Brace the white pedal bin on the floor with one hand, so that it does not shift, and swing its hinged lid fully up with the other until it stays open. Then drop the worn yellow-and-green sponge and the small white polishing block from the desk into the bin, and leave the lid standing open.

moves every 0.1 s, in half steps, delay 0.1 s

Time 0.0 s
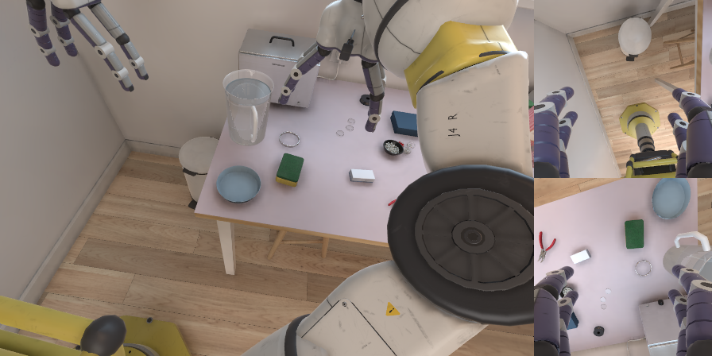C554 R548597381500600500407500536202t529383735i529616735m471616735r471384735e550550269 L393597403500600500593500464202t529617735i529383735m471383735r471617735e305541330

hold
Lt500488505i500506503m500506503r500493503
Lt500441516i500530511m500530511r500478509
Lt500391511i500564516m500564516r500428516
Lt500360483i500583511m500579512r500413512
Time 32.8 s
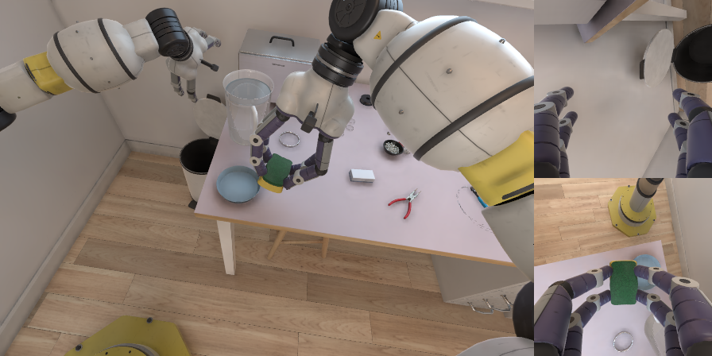C554 R513616335466592480410474535043t529467735i529536735m471536735r471465735e589562244 L443636476502569572462568437202t529617734i529383735m471383735r471617734e341601357

R439508414485506540500
R438510416486506542500
R436516420486506542500
R438520426486508542500i500495499m500495499
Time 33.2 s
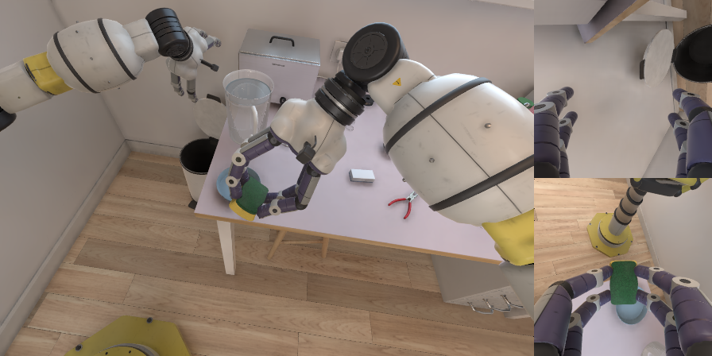C554 R499617316442578475421455541043t529467735i529536735m471536735r471465735e596573230 L443636476502569572462568437202t529617734i529383735m471383735r471617734e341601357

R434524431488510543500
R435528436490512541500r500505499e522552423
R434534439490514541500
R435538446491516539500
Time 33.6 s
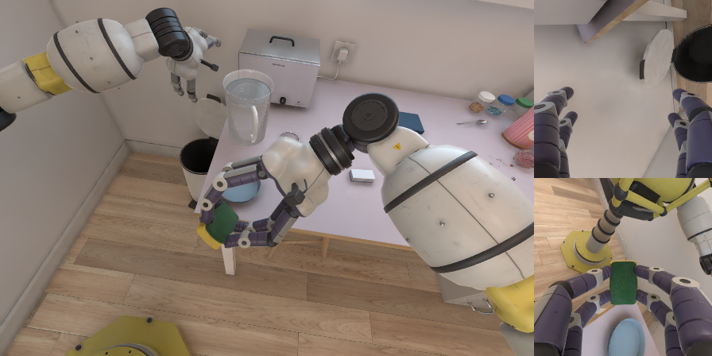C554 R484622302422557475439439550043t529467735i529536735m471536735r471465735e601584215 L443636476502569572462568437202t529617734i529383735m471383735r471617734e341601357

R434544451492518537500
R432546460495518538500i500496499
R431552465495520538500r500504499
R434558473494522536500
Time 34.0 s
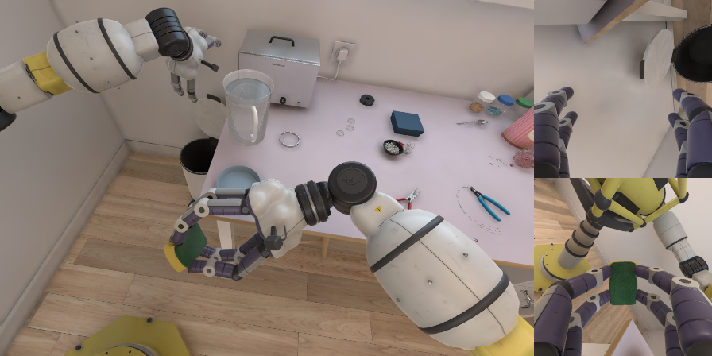C554 R468630293407534483463429559043t529467735i529536735m471536735r471465735e603594203 L443636476502569572462568437202t529617734i529383735m471383735r471617734e341601357

R436562479494526533500
R436566486495528531500
R438568495495528528500r500505499
R441568503496528525500
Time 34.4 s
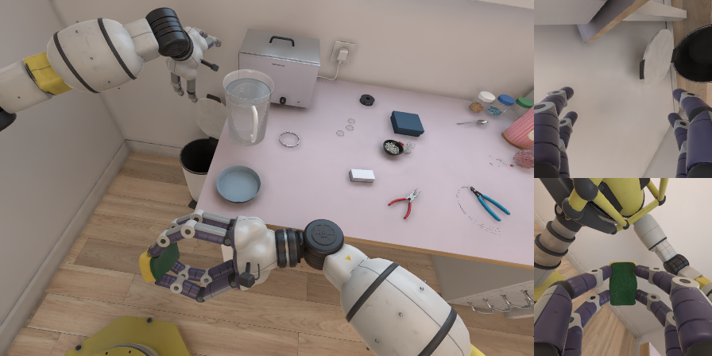C554 R453642290400509498492426566043t529467735i529536735m471536735r471464735e603602200 L443636476502569572462568437202t529617734i529383735m471383735r471617734e341601357

R447564508495526521500e500526524
R454560511494526516500e496528532
R457558516493524515500
R461558518494522512500
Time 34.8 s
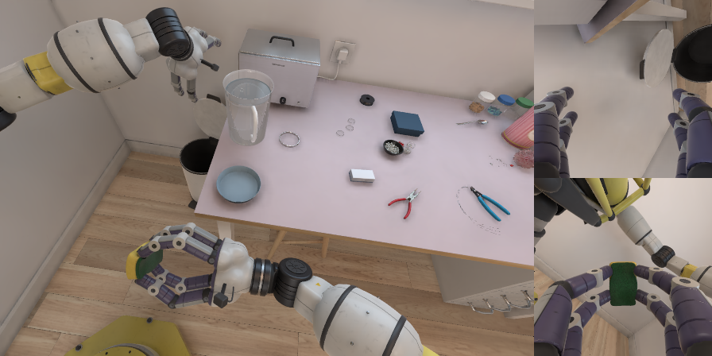C554 R442654293401493515516428568043t529467735i529536735m471536735r471464735e602610209 L443636476502569572462567437202t529617734i529383735m471383735r471617734e341601357

R463556521494522512500
R465552523494524512500
R466554529493526510500
R467556533493526510500
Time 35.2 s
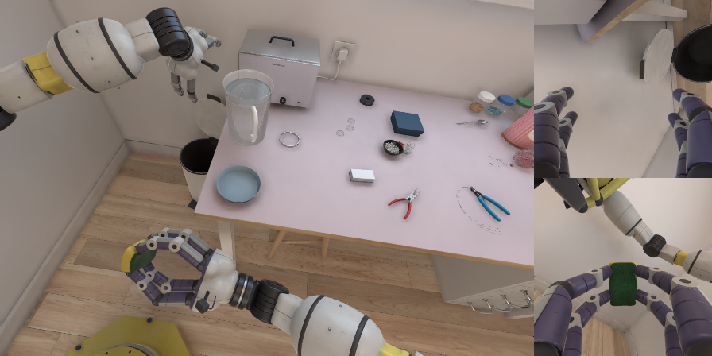C554 R434665299406483530533434567043t529467735i529536735m471536735r471464735e598624217 L443636476502569572462568437202t529617734i529383735m471383735r471617734e341601357

R465558537493526510500
R467562543491528511500e467596523
R468562548491530511500
R467566558488532511500
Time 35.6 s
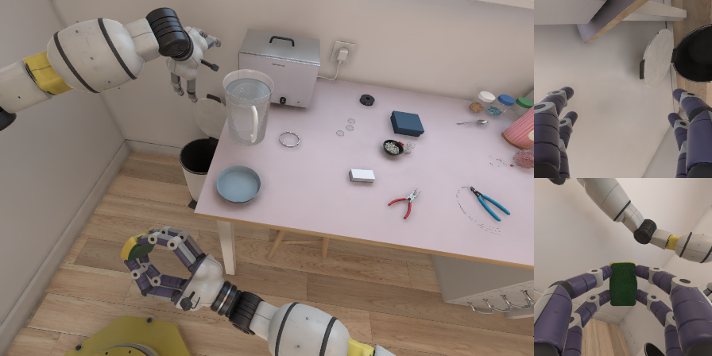C554 R427677309415477547551441563043t529467735i529536735m471536735r471464735e591644224 L443636476502569572462568437202t529617734i529383735m471383735r471617734e341601357

R467570568486536512500
R468572576486538512500
R472570579484538512500e425614504
R476566583483538510500e423604506
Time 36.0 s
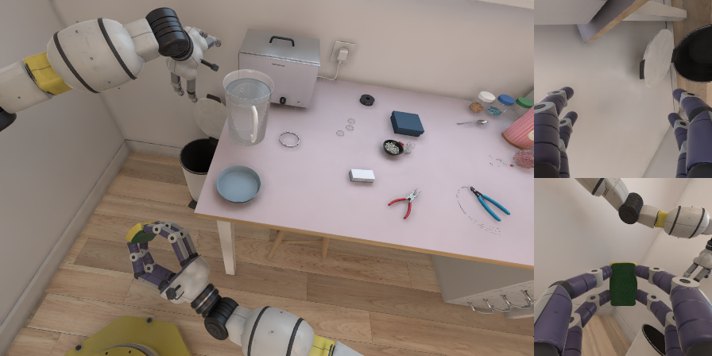C554 R421691325430473566569451553043t529467735i529536735m471536735r471464735e577669227 L443636476502569572462568437202t529617734i529383735m471383735r471617734e341601357

R481562584481538508500e421596502
R484560588479536508500e416592503
R486556588479534508500e416584506
R490552593480534509500e410578512
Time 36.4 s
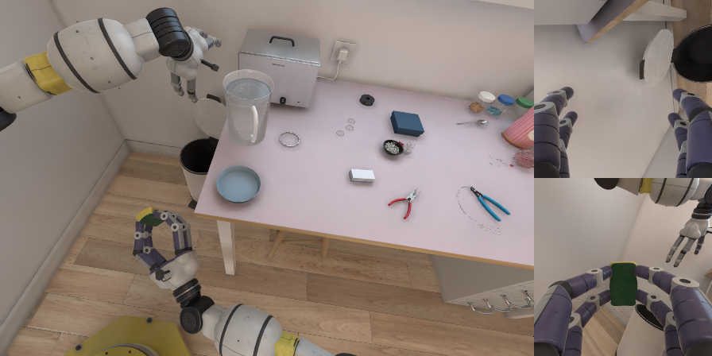C554 R418704345451477584584463539043t529467735i529536735m471536735r471464735e559688230 L443636476502569572462568437202t529617734i529383735m471383735r471617734e341601357

R493550593479534508500e410568518
R494544595479534508500e409560523
R498542597479534508500e406554527
R502540599477534509500e404548531
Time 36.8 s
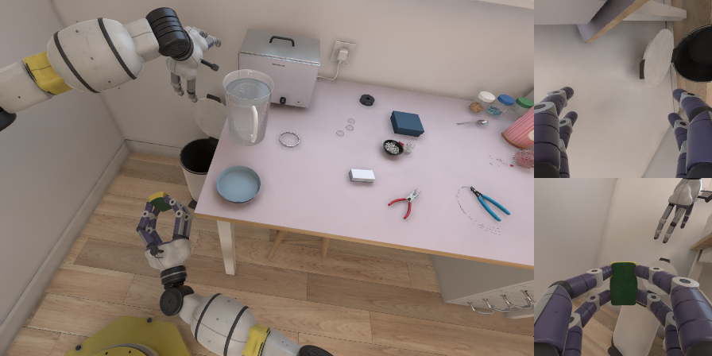C554 R417715366473484595594473523043t529467735i529536735m471536735r471464735e540701236 L443636476502569572462567437202t529617734i529383735m471383735r471617734e341601357

R503536601477532509500e403540537
R504532603477532509500e402532542
R509528602478530511500e404524548
R510524603476530512500e405516553
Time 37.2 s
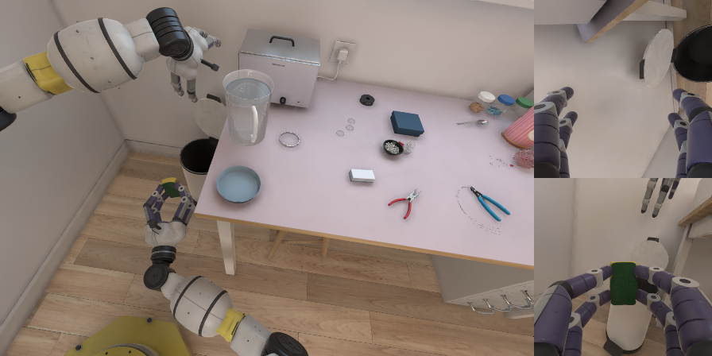C554 R419723389496496600598482504043t529467735i529536735m471536735r471464735e520708245 L443636476502569572462567437202t529617734i529383735m471383735r471617734e341601357

R512522604476530512500e403508557
R512520604476530512500e401500561
R515518604478530513500e400492566
R518514608478528513500e400482573
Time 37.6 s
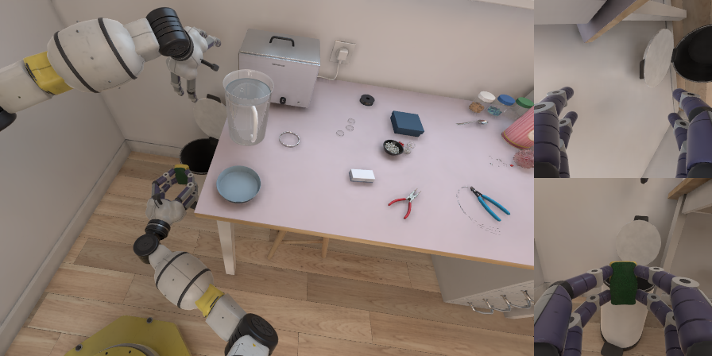C554 R423729412517510598598490484043t529467735i529536735m471536735r471464735e498708258 L443636476502569572462567437202t529617734i529383735m471383735r471617734e341601357

R521512605478528513500e401472575
R524508606479528515500e400460581
R524506606479528515500e401448585
R525502605480528514500e403434588
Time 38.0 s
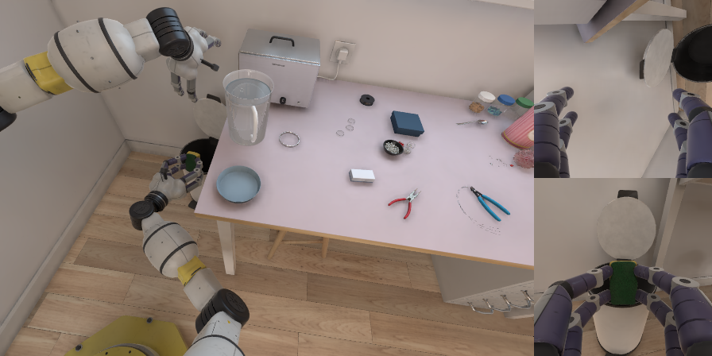C554 R429732435536525590593496464043t529467735i529536735m471536735r471464735e477700275 L443636476502569572462567436202t529617734i529383735m471383735r471617734e342601357

R523502594482524516500e409426586
R517500576485520513500e425426570
R513498557488514511500e443438555
R506500530e472466530
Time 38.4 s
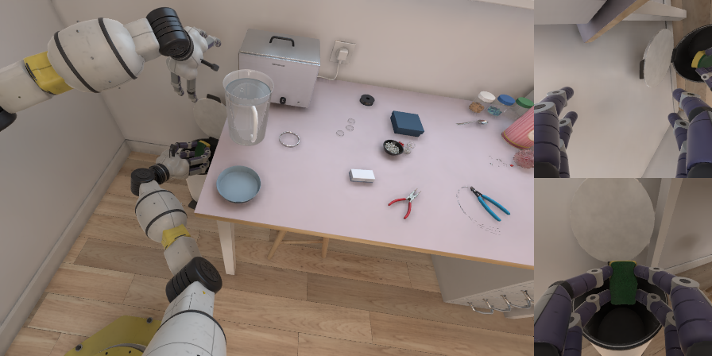C554 R435734453548537579585499448043t529467735i529536735m471536735r471464735e459684292 L443636476502569572462567436202t529617734i529383735m471383735r471617734e341601357

R501500509495500503500e496492508
Re506504498
hold
hold
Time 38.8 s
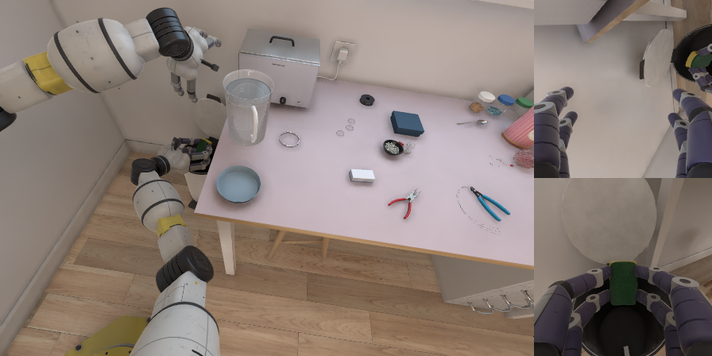C554 R436734456549541577585499447043t529467735i529536735m471536735r471464735e458683293 L443637476502569572462568437202t529617734i529383735m471383735r471617734e341601357

Rm500496499r500504499 L487486499495504503500
R499498498502500499500t500498500i500501499m500500499r500500499 L470472499492508506500
R494496485508498497500t500488500i500509499m500509499r500491499 L452456498487514509500
R487494465513496494500t500482499i500515499m500515499r500485499 L443450496484518512500
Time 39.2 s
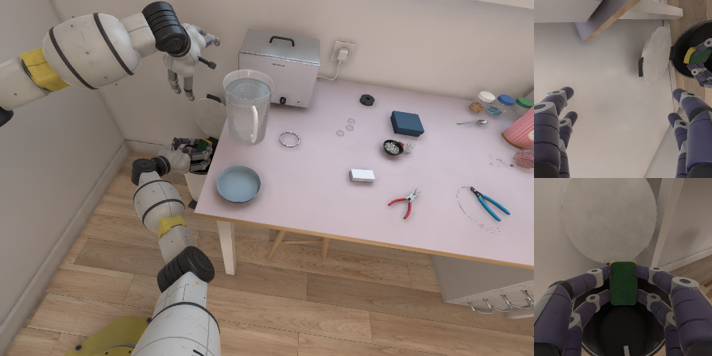C554 R435733455549539578585500447048t529465735i529538735m471538735r471462735e459684291 L438633476502572570457564436202t529617734i529383735m471383735r471617734e336598358

R483492446517494490500t500484499i500514499m500514499r500486499 L434440493483520514500
R481488435524494485500t500491500r500490500e539550451 L424436490480522514500
R476488421529492482500t500498500i500504500m500503500r500496500e545552446 L419432486477522516500
R472484412532490480500e547550442 L416432486476522517500
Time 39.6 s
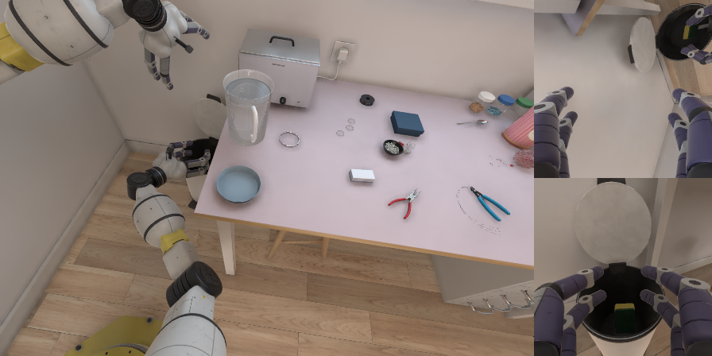C554 R431730443546525585588501452081t529447735i529553734m471553734r471447734e468696280 L424621473505580560441551438202t529617734i529383735m471383735r471617734e325589361

R472482405533490481500e547546442 L422436484478522518500
R473478404534490478500e546536448 L425438484480520517500
R476476404534488478500e548530454 L439448487482514513500
R478474403534486478500e553524457 L454460491485510510500
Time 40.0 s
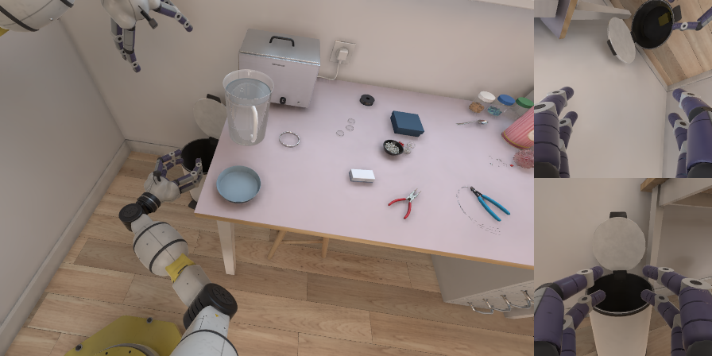C554 R425725423539500592592498461081t529447734i529553734m471553734r471447734e481705268 L407608470504588548425535443202t529617734i529383735m471383735r471617734e319579361

R478470403531486478500e555518461 L474480494491506509500
R479468402531486478500e557514467
R482464405531484478500e559506473
R485466403530484476500e565502474
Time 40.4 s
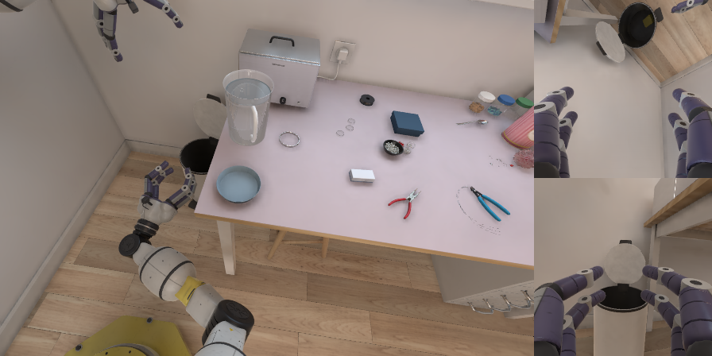C554 R419717402526477594595492471081t529447734i529553734m471553734r471447734e495708259 L402604468503590543422529445202t529617734i529383735m471383735r471617734e320576360

R488460403530482476500e571496479
R487460406528482478500e572490483
R491456404528480478500e578484486
R493452404527480476500e581476489
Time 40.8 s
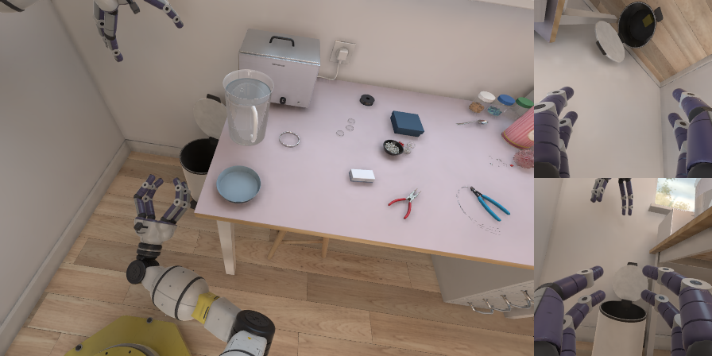C554 R415708381507458591597481483081t529447734i529553734m471553734r471447734e512707254 L403604468502590543422529445202t529617734i529383735m471383735r471617734e320576360

R497450406527478476500e587468492
R498450411526478474500e587462495
R501448411526476474500e591456497
R504446412524476475500e592448498
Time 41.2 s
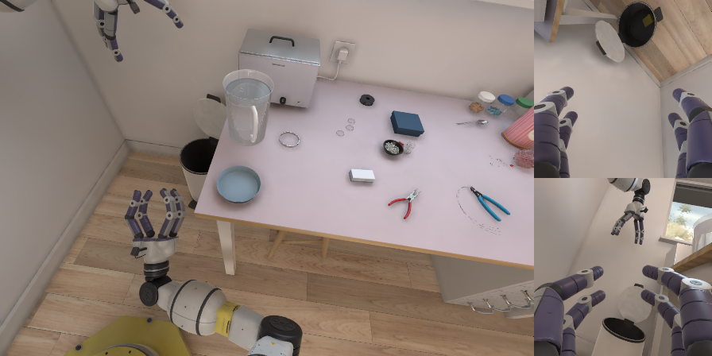C554 R413696360485447583594465495080t529447734i529553734m471553734r471447734e532699251 L403604468502590543422529445202t529617734i529383735m471383735r471617734e320576360

R507446414523476474500e595440499
R510444417523476474500e596432501
R512442420522476472500e596422501
R516442425520476473500e592416498
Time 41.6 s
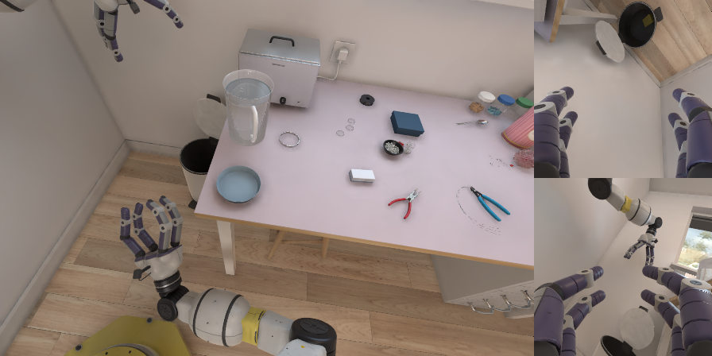C554 R413685341461443572585448505080t529447734i529553734m471553734r471447734e553685249 L403604468502590543422529445202t529617734i529383735m471383735r471617734e320576360

R519442430520476473500e591408497
R522442431519474472500
R524440434519474472500
R526440437519476472500
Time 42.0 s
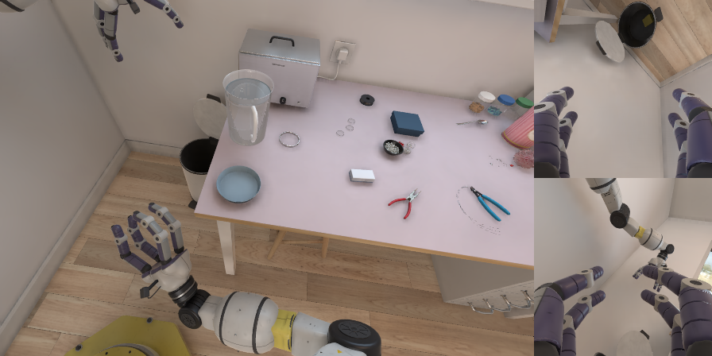C554 R416672324439447558571431511080t529447734i529553734m471553735r471447734e573665245 L403604468502590543422529445202t529617734i529383735m471383735r471617734e320576360

R530440442519476472500
R532442448519476472500e571378479
R535442453519476472500e565376474
R538444456519476472500
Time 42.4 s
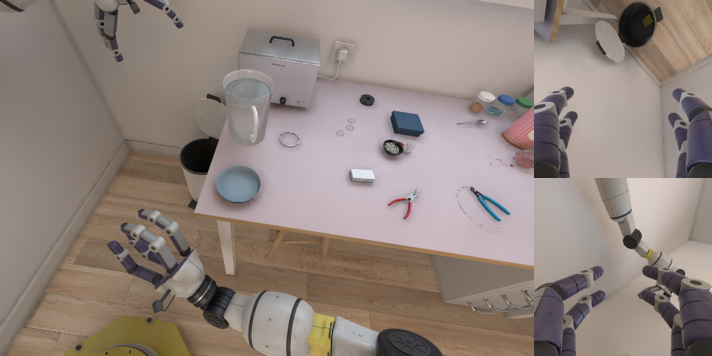C554 R422660311421457543553416513080t529447734i529553734m471553735r471447734e589640237 L403604468502590543422529445202t529617734i529383735m471383735r471617734e320576360

R539446462518478473500
R538450468516478474500
R538452473516480474500
R538454478517480476500
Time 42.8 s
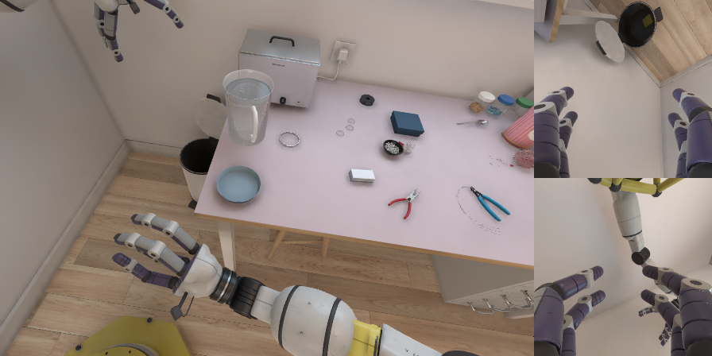C554 R429650302408471527533406510080t529447734i529553734m471553735r471447734e598618225 L403604468502590543422529445202t529617734i529383735m471383735r471617734e320576360

R538458481515480477500
R542458483515480480500
R541460485517482478500
R545458488517482476500
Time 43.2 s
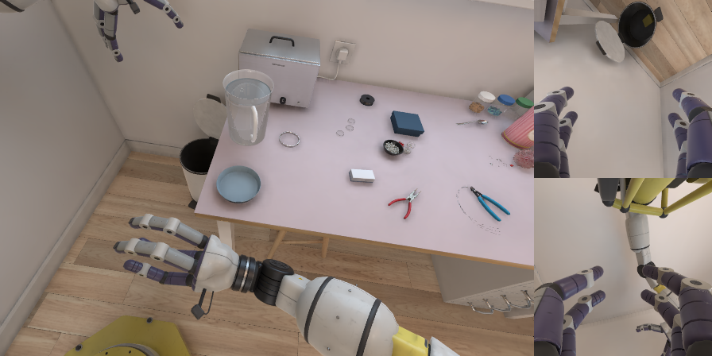C554 R438642297402486514515401503080t529447734i529553734m471553735r471447734e602603213 L403604468502590543422529445202t529617734i529383735m471383735r471617734e320576360

R547458491517482476500
R554458493517480476500
R559458497519480474500
R563460502520478473500
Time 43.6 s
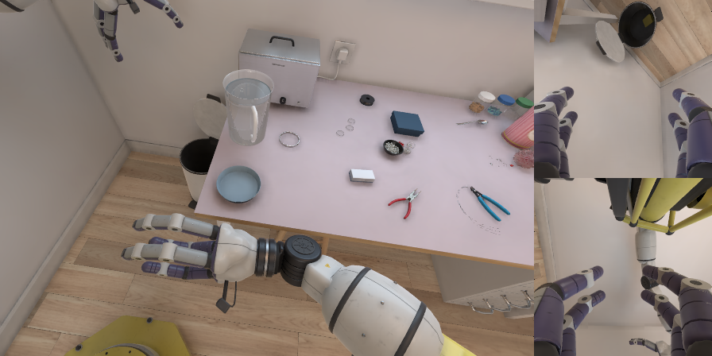C554 R449634294400504502496400492080t529447734i529553734m471553735r471447734e603596203 L403604468502590543422529445202t529617734i529383735m471383735r471617734e320576360

R565460505520478473500
R567464509519478474500
R568464513521478475500 L500500500
R569466517521478475500e497466524
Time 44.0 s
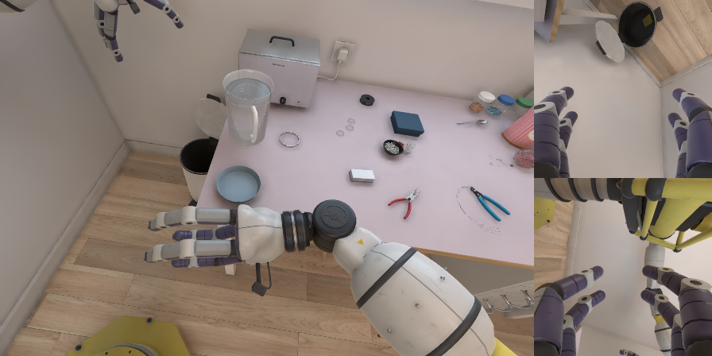C554 R464627294404525490478405476080t529447734i529553734m471553735r471447734e602591201 L403604468502590543422529445202t529617734i529383735m471383735r471617734e320576360

R571468521521478475500e496462532
R573472524520478476500e495462538
R577474529521478475500
R578476533521476475500
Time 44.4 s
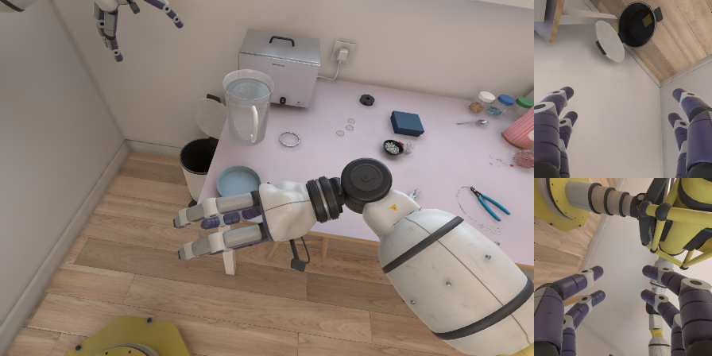C554 R480622298412544483467416458080t529447734i529553734m471553735r471447734e602584206 L403604468502590543422529445202t529617734i529383735m471383735r471617734e320576360

R579478535521476475500
R579482539520478476500
R582484543521478475500
R584486546521476475500e488458548
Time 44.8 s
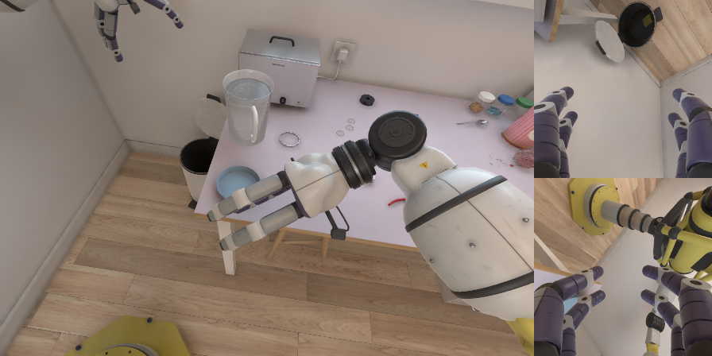C554 R498618306423561479461430440080t529447734i529553734m471553735r471447734e600578214 L403604468502590543422528445202t529617734i529383735m471383735r471617734e321576360

R584488549521476475500e486458546
R586490552521476475500e485460545
R587494553522478472500
R587496556522478472500
